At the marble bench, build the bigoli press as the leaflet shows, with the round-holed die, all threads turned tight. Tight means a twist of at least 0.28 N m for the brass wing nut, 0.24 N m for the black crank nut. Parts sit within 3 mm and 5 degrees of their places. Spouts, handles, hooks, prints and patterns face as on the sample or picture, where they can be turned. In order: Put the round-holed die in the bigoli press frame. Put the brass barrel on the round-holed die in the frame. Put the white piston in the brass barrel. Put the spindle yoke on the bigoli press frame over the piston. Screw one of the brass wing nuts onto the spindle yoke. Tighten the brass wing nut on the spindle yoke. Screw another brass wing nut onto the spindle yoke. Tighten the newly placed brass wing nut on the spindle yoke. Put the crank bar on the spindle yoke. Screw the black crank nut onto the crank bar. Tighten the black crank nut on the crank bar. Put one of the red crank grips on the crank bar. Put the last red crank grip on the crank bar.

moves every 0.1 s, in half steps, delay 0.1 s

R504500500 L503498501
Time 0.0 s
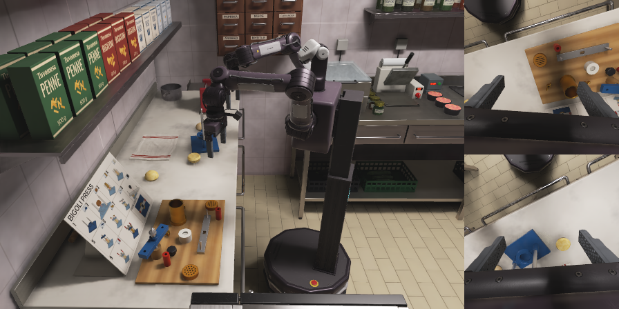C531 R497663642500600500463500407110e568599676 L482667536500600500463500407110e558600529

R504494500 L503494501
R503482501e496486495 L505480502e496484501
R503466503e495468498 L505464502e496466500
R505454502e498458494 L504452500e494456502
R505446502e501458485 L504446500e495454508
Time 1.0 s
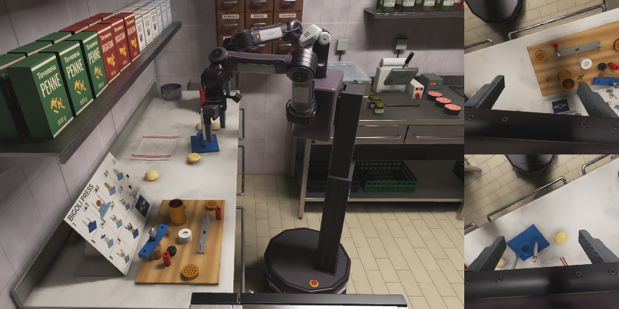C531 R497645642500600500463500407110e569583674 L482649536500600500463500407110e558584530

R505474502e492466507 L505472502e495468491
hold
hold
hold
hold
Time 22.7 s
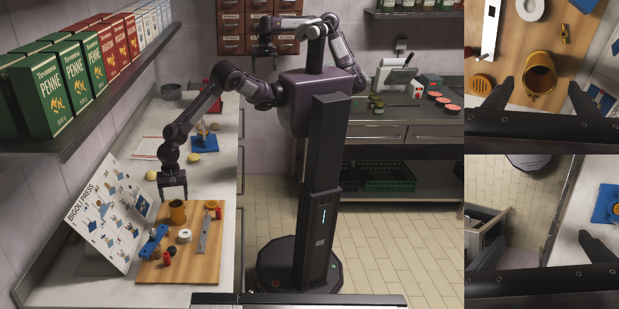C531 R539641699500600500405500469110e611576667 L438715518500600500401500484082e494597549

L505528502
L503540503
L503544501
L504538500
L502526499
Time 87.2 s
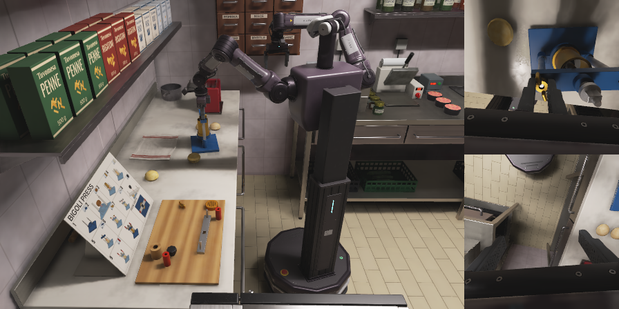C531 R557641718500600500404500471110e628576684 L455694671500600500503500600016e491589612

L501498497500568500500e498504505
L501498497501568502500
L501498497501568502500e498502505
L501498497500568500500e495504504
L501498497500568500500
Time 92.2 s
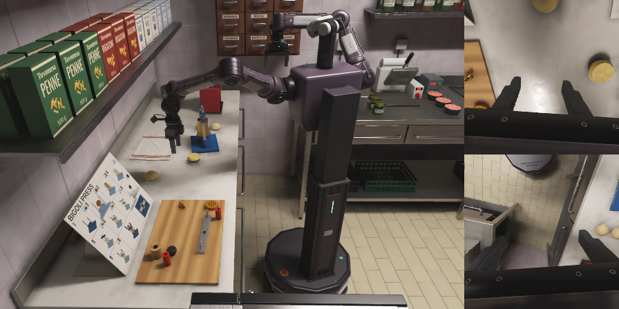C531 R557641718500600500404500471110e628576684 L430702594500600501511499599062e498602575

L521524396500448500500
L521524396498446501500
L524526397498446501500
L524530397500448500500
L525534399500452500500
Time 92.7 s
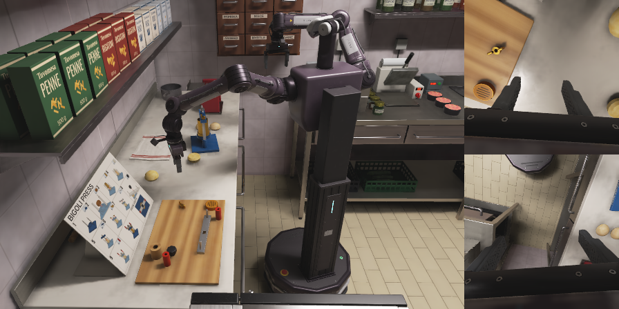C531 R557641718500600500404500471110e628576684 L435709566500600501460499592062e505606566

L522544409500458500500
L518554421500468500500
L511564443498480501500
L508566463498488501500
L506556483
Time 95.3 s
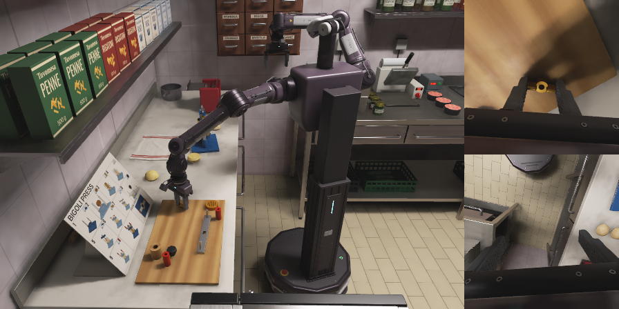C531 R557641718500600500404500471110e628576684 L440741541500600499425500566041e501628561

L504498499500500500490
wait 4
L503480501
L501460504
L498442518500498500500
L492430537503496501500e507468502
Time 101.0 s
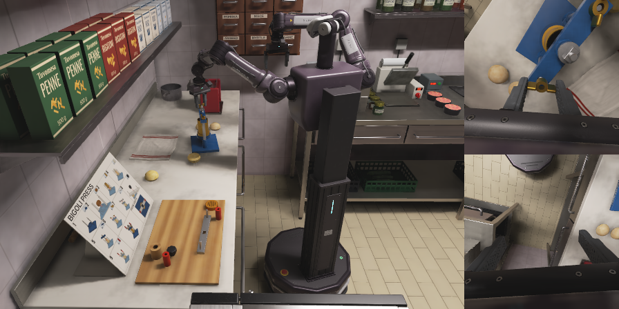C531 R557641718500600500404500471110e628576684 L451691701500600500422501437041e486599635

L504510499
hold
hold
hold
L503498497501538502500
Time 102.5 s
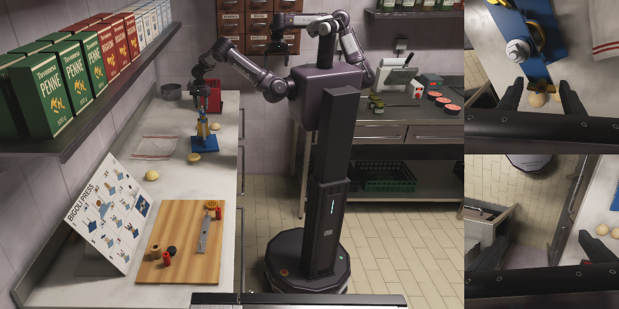C531 R557641718500600500404500471110e628576684 L451693701500600500406500535053e488595637

L503498497
L498498482
L496496467
L510496469
L524496483
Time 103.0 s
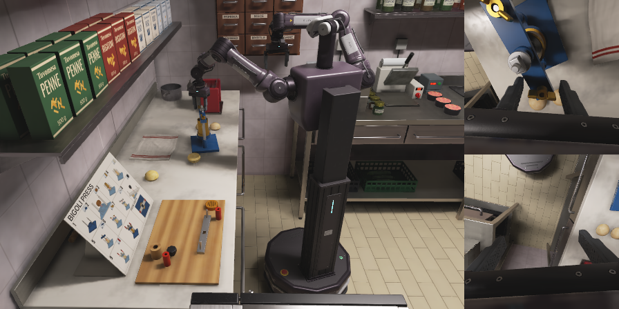C531 R557641719500600500404500471110e628576684 L450693697500600500407500536053e488595634

L524498508
L519498534
L519500540
L524498536e500512530
L532498518e493514509
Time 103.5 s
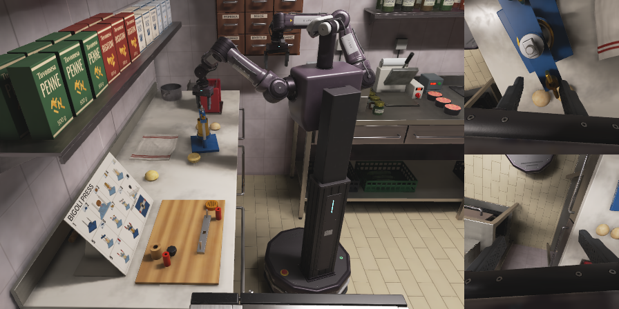C531 R557641719500600500404500471110e628576684 L455694702500600500406500535053e489595636

L537498497e491508493
L537496480
L531496469
L515498465
L500498464
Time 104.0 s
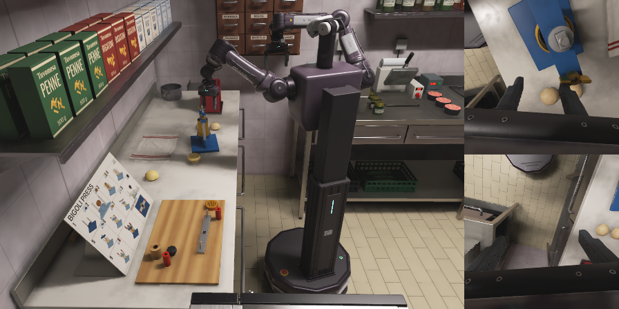C531 R557641718500600500404500471110e629576684 L463693700500600501407500536053e487596632

L489500464
L481500466
L471498479
L466498495
L469498514
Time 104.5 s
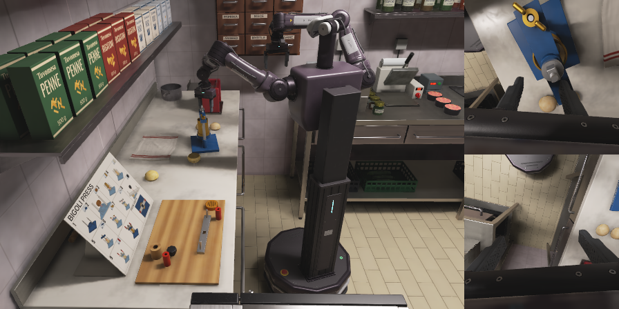C531 R557641718500600500404500471110e628576684 L457694693500600500407500536053e485597626

L476498526
L493498532
L508498533
L519496534
L524496530
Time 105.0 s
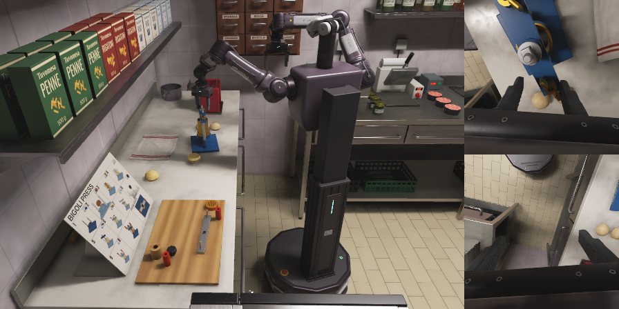C531 R557641718500600500404500471110e628576684 L454694700500600500406500535053e486597634

L533498515
L540498500
L538498482
L529498470
L512498464
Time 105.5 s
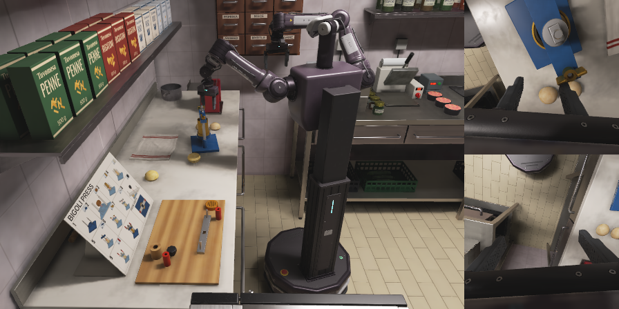C531 R557641719500600500404500471110e628576684 L462694702500600500407500536053e487596634

L499498462
L489498464
L483498466
L473498480
L467498497
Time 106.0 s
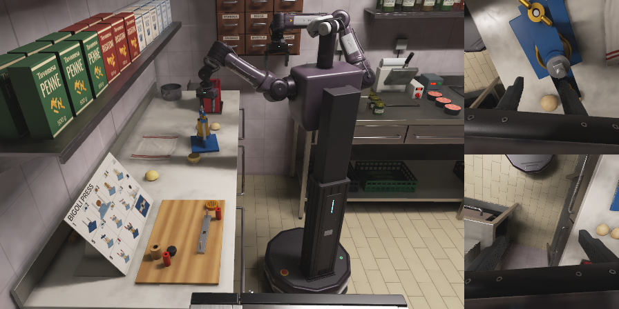C531 R557641718500600500404500471110e628576684 L460694693500600500407500536053e485597626

L467498514
L475498531
L496498540
L508498540
L498498522
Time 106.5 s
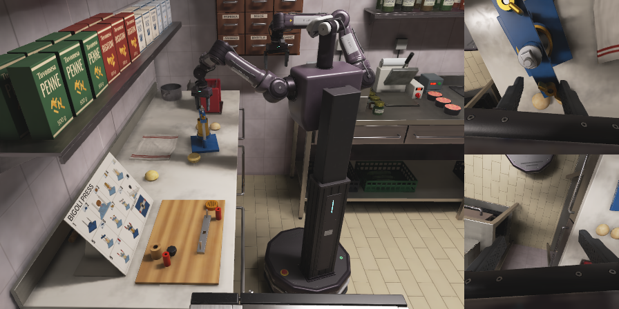C531 R557641718500600500404500471110e628576684 L453694700500600500406500535053e486598633

L481496501
L485496493
L495498493
hold
hold
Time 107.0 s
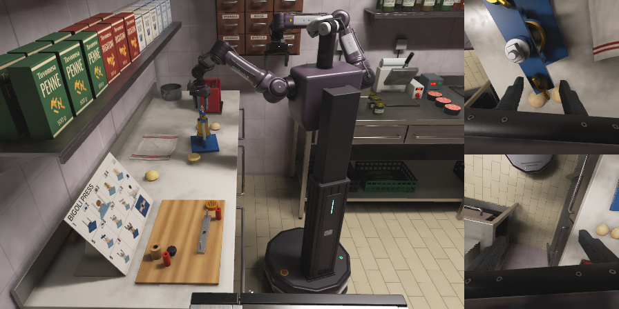C531 R557641718500600500404500471110e628576684 L450694701500600500407500536053e486598636

hold
hold
L504498499
L504498499
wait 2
L504498499500500500460
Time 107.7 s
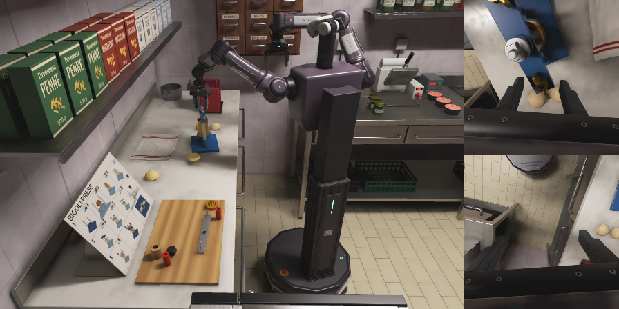C531 R557641718500600500404500471110e628576684 L451694701500600500407500536053e486598637

L504498499500500500460
L504498499500500500460
hold
L503498497500500500460
L503498497500500500464
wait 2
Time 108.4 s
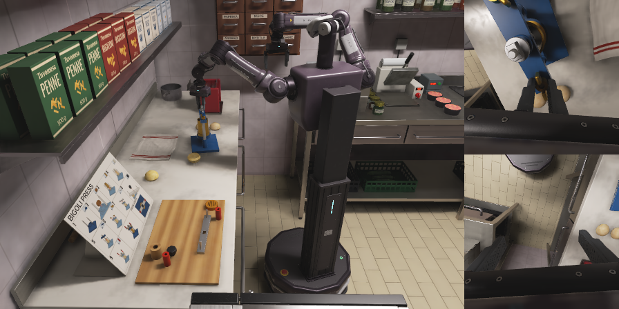C531 R557641718500600500404500471110e628576684 L451694701500600500407500536017e486598637

hold
hold
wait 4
L504496499500508500500
L504496499500546500500
L504496499501586502500
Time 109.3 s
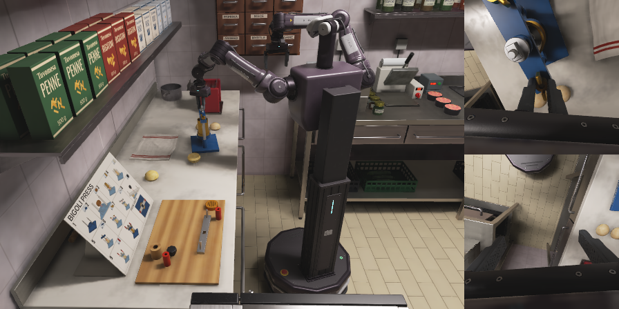C531 R557641718500600500404500471110e628576684 L451694701500600500407500538016e486598637

L504496499501604502500e509494512
L504496499500608500500e501504508
L504496499500608500500e498506507
L504496499500608500500e501502508
L504496499500608500500e503500508
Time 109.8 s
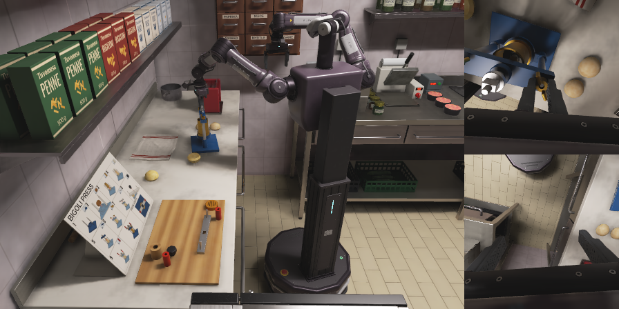C531 R557641718500600500404500471110e628576684 L451694701500600500475500597016e488596638

L504496499501608502500e503500508
L504496499501608502500e500502506
L504496499500606500500e498504507
L504496499500586500500
L504496499500564500500e503502509
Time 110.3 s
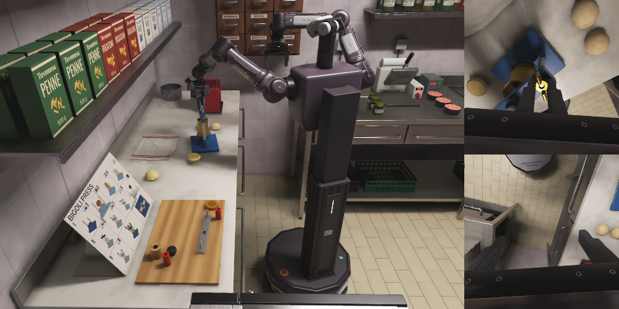C531 R557641718500600500404500471110e628576684 L451694701500600500570500572016e488596638

L504496499500556500500e498508505
L504496499500556500500
L504496499502554499500e501500508
L504496499502552499500e498506505
L504498499500494500500e501504508
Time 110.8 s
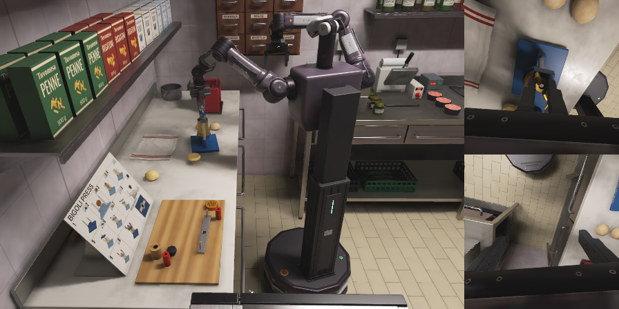C531 R557641718500600500404500471110e628576684 L451694701500600500597500524017e488595638

hold
hold
hold
hold
L505498496500528500500e496508506
L505498496500554500500
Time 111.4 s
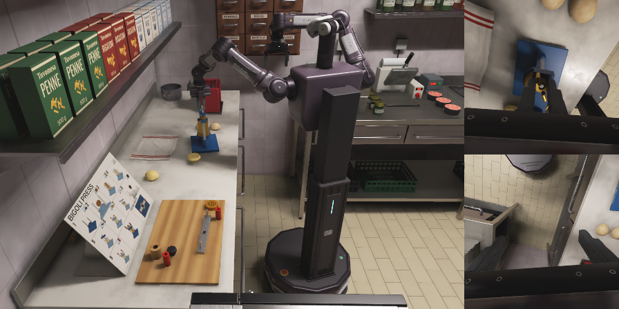C531 R557641718500600500404500471110e628576684 L451694702500600500597500526016e489595638

L503498497500540500500
L504498499500516500500
hold
L504498499500506500500
hold
hold
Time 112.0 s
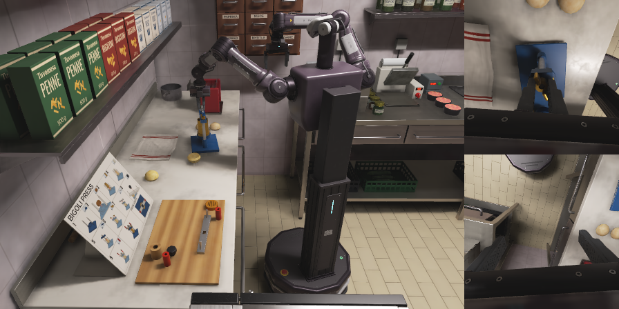C531 R557641718500600500404500471110e628576684 L451694701500600500600500502017e489595638

L504498499500500500518
L504498499500498500500
hold
L503498497500500500500
hold
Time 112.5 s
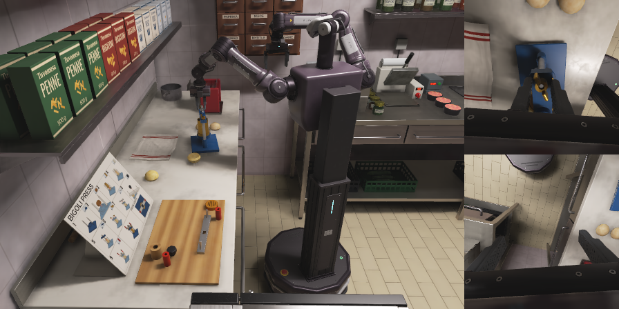C531 R557641718500600500404500471110e628576684 L451694701500600500600500503034e489595638

L503496497
hold
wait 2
L504480499e496506501
L503462497500500500514e497502497
L498446490e504492494
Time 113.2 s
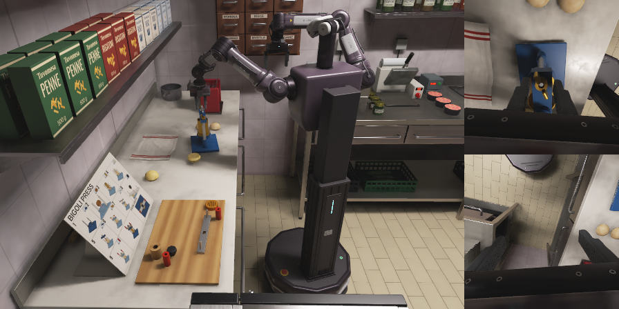C531 R557641718500600500404500471110e628576684 L451693701500600500600500504035e489595638

L493438481500498500500
L486442462501494502500
L477454443500490500500
L467468421500484500500
L460480408500478500500
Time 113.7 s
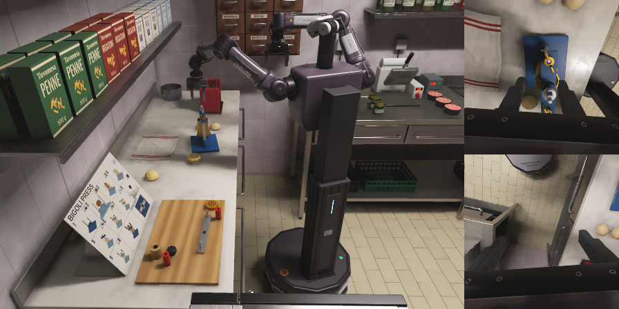C531 R557641718500600500404500471110e628576684 L447679694500600500600500508049e490591630

L460492402498470501500
L463498399498464501500
L467504399500458500500
L470508400500456500500e498508449
L471510398498454501500e503506456
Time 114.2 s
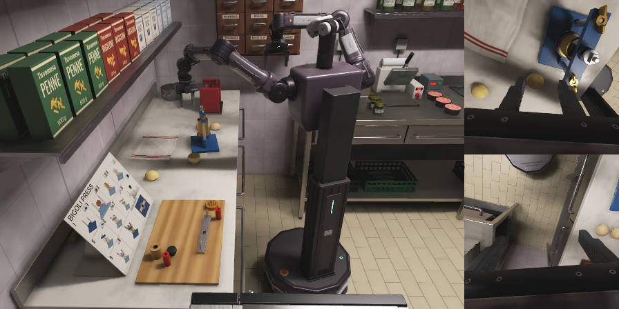C531 R557641718500600500404500471110e628576684 L435677667500600501593500537049e488593612

L475510396498452501500e502512452
L476514396500452500500
L479516397500452500500e506510459
L481518396498452501500e512500468
L485516395498454501500
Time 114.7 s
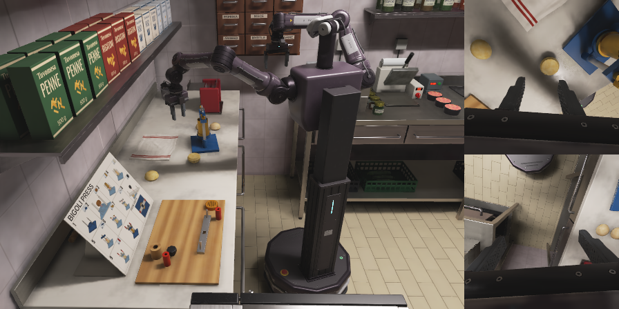C531 R557641718500600500404500471110e628576684 L427681639500600501567499575049e490595597

L489516395500454500500
L492516396500452500500
L493518394498452501500
L497518393498454501500
L500518396498454501500
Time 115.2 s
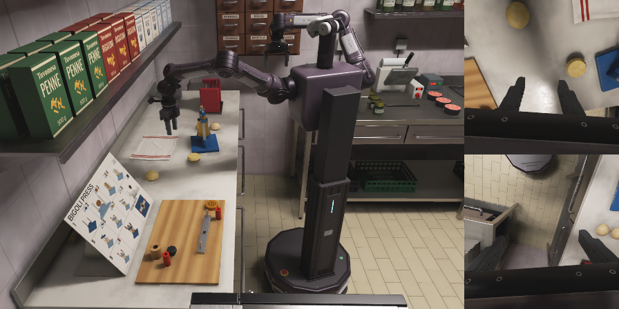C531 R557641718500600500404500471110e628576685 L423687611500600501527499596049e494598586

L504518396500452500500
L508518395501452502500
L513518395498454501500
L515518396498454501500
L518518398500452500500
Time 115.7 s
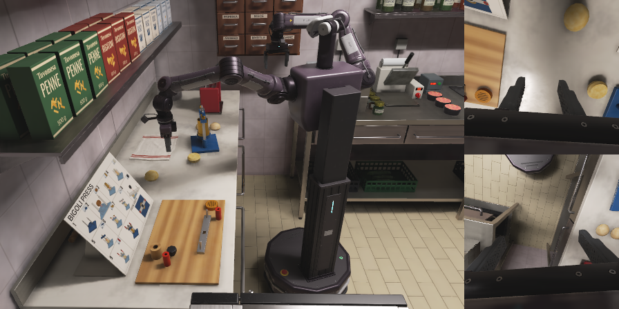C531 R557641718500600500404500471110e628576685 L424692581500600500482500598049e498601576

L524518397500452500500
L528518396500454500500
L530518397500454500500
L535518400498452501500
L541520402498452501500
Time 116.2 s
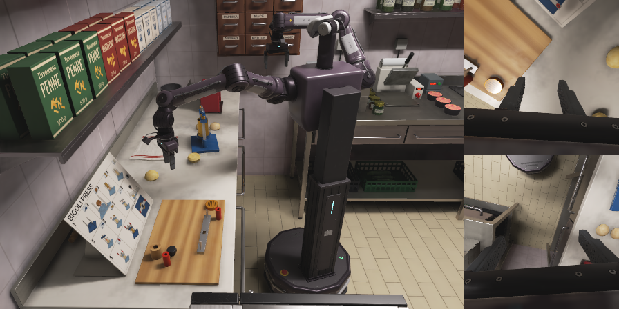C531 R557641718500600500404500471110e628576685 L430698553500600501440499580049e503606568

L545520402500452500500e515534471
L548520405500454500500
L552520409500454500500
L557522413500454500500
L561524416498456501500
